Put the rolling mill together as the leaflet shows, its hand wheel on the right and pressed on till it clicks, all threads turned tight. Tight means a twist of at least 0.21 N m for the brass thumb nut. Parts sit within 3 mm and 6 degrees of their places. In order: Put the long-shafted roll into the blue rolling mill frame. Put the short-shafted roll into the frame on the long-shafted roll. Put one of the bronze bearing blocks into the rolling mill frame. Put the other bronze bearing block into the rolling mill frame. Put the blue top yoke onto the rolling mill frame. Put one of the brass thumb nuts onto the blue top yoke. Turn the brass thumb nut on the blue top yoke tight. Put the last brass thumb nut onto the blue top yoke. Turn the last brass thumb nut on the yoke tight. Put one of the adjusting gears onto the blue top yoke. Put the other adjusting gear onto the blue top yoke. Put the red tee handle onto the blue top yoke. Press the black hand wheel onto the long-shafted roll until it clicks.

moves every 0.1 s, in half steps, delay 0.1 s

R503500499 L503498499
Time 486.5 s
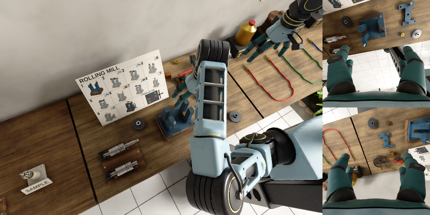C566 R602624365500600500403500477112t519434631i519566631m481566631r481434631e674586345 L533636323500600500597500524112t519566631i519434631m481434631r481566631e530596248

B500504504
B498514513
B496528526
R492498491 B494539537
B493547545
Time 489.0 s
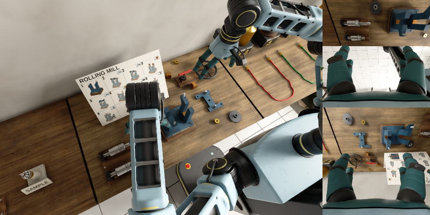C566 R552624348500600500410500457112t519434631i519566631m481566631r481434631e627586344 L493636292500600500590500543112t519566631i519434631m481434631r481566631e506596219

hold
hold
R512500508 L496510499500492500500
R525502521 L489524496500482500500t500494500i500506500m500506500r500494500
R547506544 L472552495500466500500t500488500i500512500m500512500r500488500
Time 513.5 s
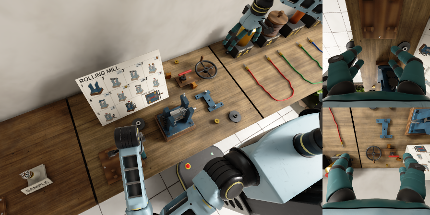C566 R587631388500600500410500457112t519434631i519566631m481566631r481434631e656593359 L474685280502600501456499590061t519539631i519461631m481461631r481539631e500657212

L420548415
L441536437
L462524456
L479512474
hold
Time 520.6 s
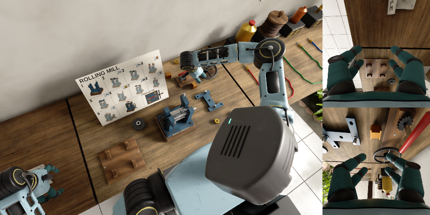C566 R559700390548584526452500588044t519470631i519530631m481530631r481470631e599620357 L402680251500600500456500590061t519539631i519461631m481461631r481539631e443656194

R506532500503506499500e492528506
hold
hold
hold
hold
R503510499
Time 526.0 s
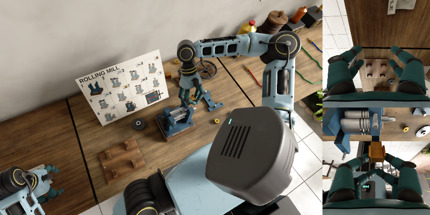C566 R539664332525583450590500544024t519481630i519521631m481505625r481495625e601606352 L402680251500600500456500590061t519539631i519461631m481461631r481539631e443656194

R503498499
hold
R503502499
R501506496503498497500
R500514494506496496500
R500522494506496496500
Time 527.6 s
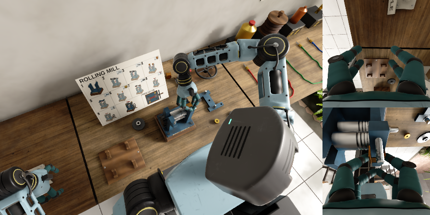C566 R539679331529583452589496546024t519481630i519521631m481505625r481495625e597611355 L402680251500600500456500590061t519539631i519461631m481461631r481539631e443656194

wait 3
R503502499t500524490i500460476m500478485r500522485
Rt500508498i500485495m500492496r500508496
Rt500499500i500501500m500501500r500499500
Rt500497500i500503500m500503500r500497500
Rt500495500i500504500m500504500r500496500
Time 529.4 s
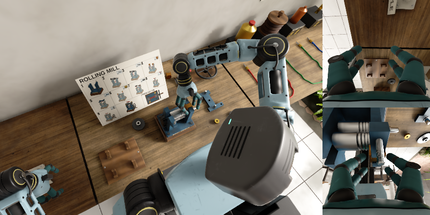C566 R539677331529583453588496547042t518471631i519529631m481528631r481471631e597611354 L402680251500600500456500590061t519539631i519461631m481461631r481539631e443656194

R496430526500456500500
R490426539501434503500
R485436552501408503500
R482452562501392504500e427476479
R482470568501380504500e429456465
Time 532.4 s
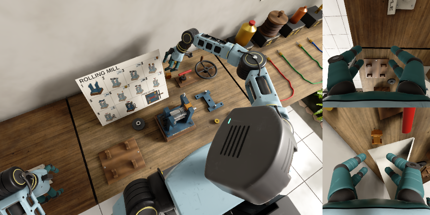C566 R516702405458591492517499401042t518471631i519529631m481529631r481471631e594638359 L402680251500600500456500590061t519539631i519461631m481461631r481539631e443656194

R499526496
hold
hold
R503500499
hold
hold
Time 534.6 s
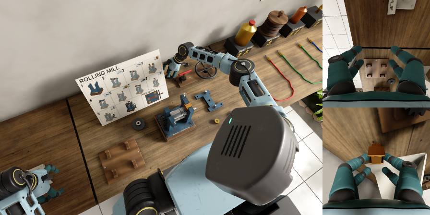C566 R515719405458591493517500401023t518480631i519520631m481521631r481480631e590646357 L402680251500600500456500590061t519539631i519461631m481461631r481539631e443656194

Rt500505500m500496500
Rt500505500i500495500m500496500r500505500
Rt500500499i500501500m500496500r500505500
Rt500500499m500496500
Ri500500499m500496500r500505500
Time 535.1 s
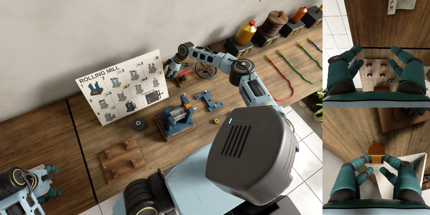C566 R515719405458591493517500401018t518484631i519518632m481515631r481487631e590646357 L402680251500600500456500590061t519539631i519461631m481461631r481539631e443656194

Rm500496500r500505500
Rm500496500
Rm500496500r500505500
Rm500496500r500505500
Rm500496500
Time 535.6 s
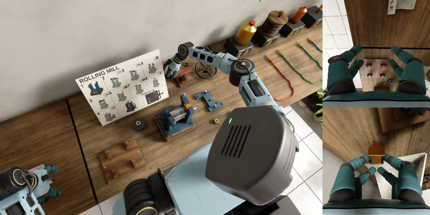C566 R515719405458591493517500401018t518484631i519518631m481510631r481493631e590646357 L402680251500600500456500590061t519539631i519461631m481461631r481539631e443656194

Rm500498500
Rt500512495i500482493m500483491r500517490
Rt500524488i500465480m500468477r500533475
Rt500531481i500456467m500459463r500541461
Rm500460464r500540462
hold
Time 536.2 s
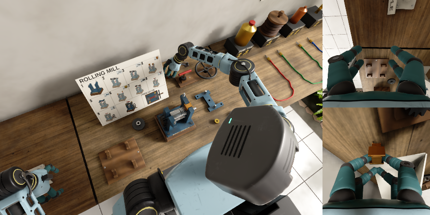C566 R515719405458591493517500401013t518487629i519516630m481506630r481497630e590647357 L402680251500600500456500590061t519539631i519461631m481461631r481539631e443656194

Rt500528483r500539463
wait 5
R503496499
hold
hold
R503490497
R505482497
R505464497
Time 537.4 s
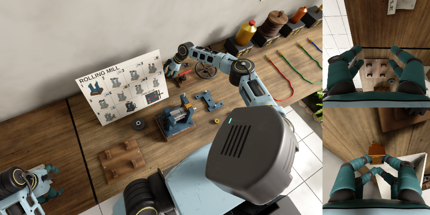C566 R515718405458591493517500401013t518487629i519516630m481506630r481497630e590646357 L402680251500600500456500590061t519539631i519461631m481461631r481539631e443656194

R504444499
R504416499e514458509
R503394499e515442507
R503378497
R503370497
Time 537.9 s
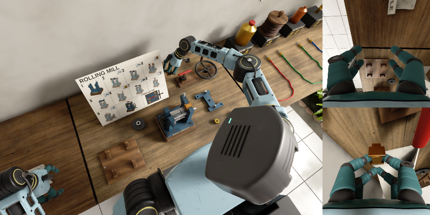C566 R515704405458591493517501401013t518487629i519516630m481506630r481497630e594637359 L402680251500600500456500590061t519539631i519461631m481461631r481539631e443656194

R503368497
R505368497
R514380496500502500500e512446495
R527398494500508500500e527450494
R553432492498518499500e560464490
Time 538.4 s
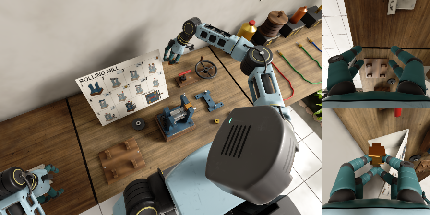C566 R516679405458591494516501401013t518487629i519516630m481506630r481497630e598626358 L402680251500600500456500590061t519539631i519461631m481461631r481539631e443656194

R580468486497530501500t500528484i500456466e590478489
R611510481497540501500e624496479
R633540478499550502500e641508468
R647560474500554500500e646514452
R650566472498558499500
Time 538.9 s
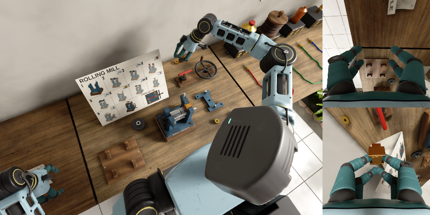C566 R534677403457590505491501400013t518487629i519516630m481506630r481497630e622624353 L402680251500600500456500590061t519539631i519461631m481461631r481539631e443656194

R650568471498558499500
R650570472498558499500
R650570472498558499500
R650570472498558499500
R650570472498558499500
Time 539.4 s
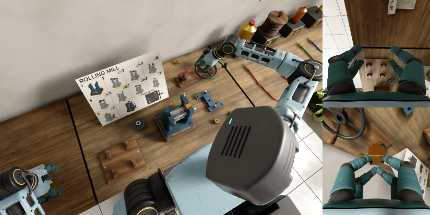C566 R565691398462590521452501412013t518487629i519516630m481506630r481497630e647632337 L402680251500600500456500590061t519539631i519461631m481461631r481539631e443656194

R648568472498558499500
R648570472498558499500
R645568473498556499500
R634562476498552499500e541526410
R618554479501546498500
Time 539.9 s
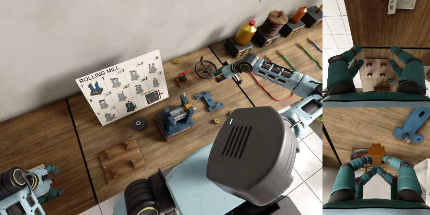C566 R595705393473590534421500438013t518487629i519516630m481506630r481497630e660638317 L403680251500600500456500590061t519539631i519461631m481461631r481539631e443656194

R590540483501536498500
R563528487501526498500
R536516493
hold
hold
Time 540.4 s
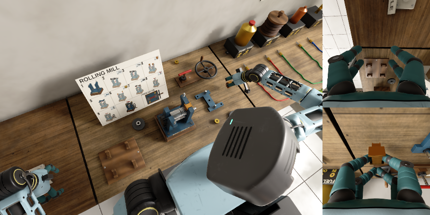C566 R610713390481590539410500456013t518487629i519516630m481506630r481497630e663640310 L403680251500600500456500590061t519539631i519461631m481461631r481539631e443656194

hold
hold
R501496498
hold
hold
R499498497
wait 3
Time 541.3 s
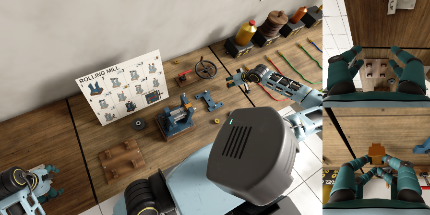C566 R610713391482590539410500457013t518487629i519516630m481506630r481497630e663640310 L403680251500600500456500590061t519539631i519461631m481461631r481539631e443656194

R501506498497500501500
R503516499497500503500
R503526499496498505500
R503530499496498505500
R503526499t501527485i499456465
R501518498
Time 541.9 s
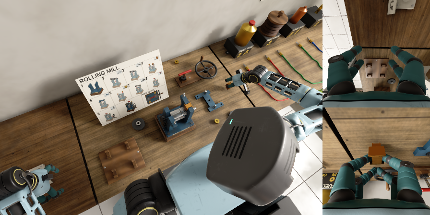C566 R610717391479591537410497456013t518487629i519516630m481506630r481497630e662640312 L403680251500600500456500590061t519539631i519461631m481461631r481539631e443656194

R501508498499500502500
hold
hold
hold
Rt500521489i500464476m500468475r500532474
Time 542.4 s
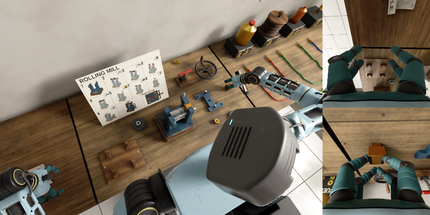C566 R610719391478591536410496456013t519486629i519516630m481507630r481497630e662640312 L403680251500600500456500590061t519539631i519461631m481461631r481539631e443656194

Rt500508497i500486494m500488494r500513493
Rt500499500i500501500m500501500r500499500
Rt500497500i500503500m500503500r500497500
Rt500495500i500505500m500504500r500495500
Rt500488501i500511500m500515500r500482500
Rr500482500
Rt500495501i500504500m500512500
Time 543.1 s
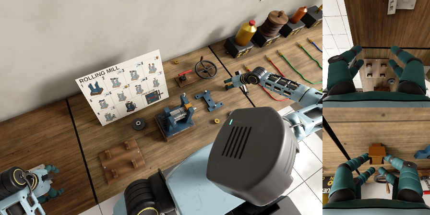C566 R611719390478591536410496456034t519475630i519526631m481519630r481483631e662640312 L403680251500600500456500590061t519539631i519461631m481461631r481539631e443656194

Ri500499500m500506500r500493500
hold
hold
R500494500
R501484498
R503470499502508501500r500499500
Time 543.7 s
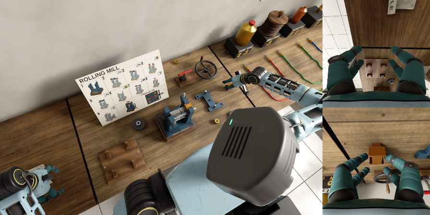C566 R610719391478591536410496456034t519475631i519525631m481524630r481476631e662640312 L403680251500600500456500590061t519539631i519461631m481461631r481539631e443656194

R503458499502518501500t499494500i500506500m500507500r500493500
R503452497504538499500e504510480
R502452494506558500500
R504460493509580499500
R506470494509598497500
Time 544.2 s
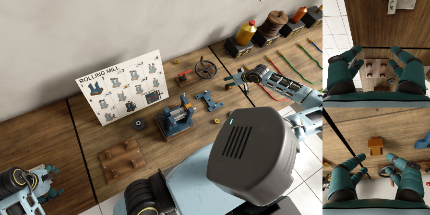C566 R611710390487590542403497477045t518469631i519530631m481530630r481470631e663641309 L403680251500600500456500590061t519539631i519461631m481461631r481539631e443656194

R506478494512610495500
R506482494512616495500m500500501
R506484496511618493500
R506484496509616490500
R506484496507606490500
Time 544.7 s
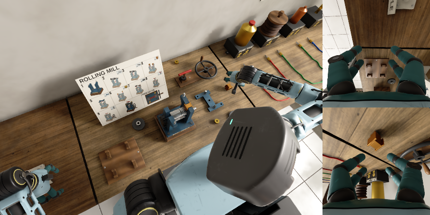C566 R613706389525587543414499551046t518469631i519531631m481531631r481469631e657638323 L403680251500600500456500590061t519539631i519461631m481461631r481539631e443656194

R505486497506592489500
R503490497504572493500
R503494497502550494500e464484545 Le500502500
R503496497501528496500
R503496497501514498500
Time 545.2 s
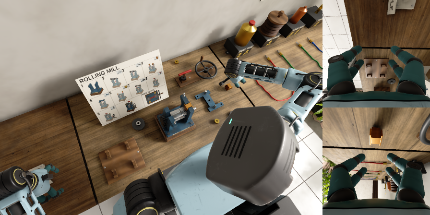C566 R614704388549583526454500589046t518469631i519531631m481531631r481469631e649634336 L402680251500600500456500590061t519539631i519461631m481461631r481539631e443656194

hold
hold
hold
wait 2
R503502499
hold
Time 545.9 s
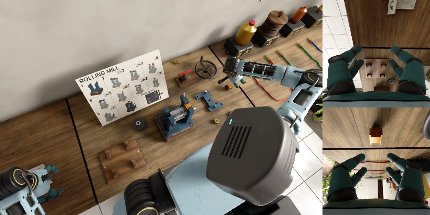C566 R615704388551583524457500590046t518469631i519531631m481531631r481469631e648634336 L402680251500600500456500590061t519539631i519461631m481461631r481539631e443656194

hold
hold
hold
R501510498
R501522498
R503542499
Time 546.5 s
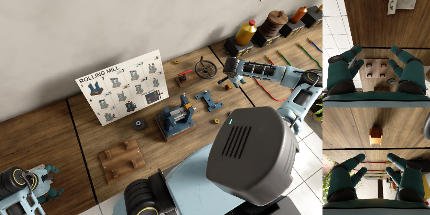C566 R615705388551583524457500590046t518469631i519531631m481531631r481469631e648634337 L402680251500600500456500590061t519539631i519461631m481461631r481539631e443656194

R503554499500502500500
R503560499
R501554498
R501540498
R501524498
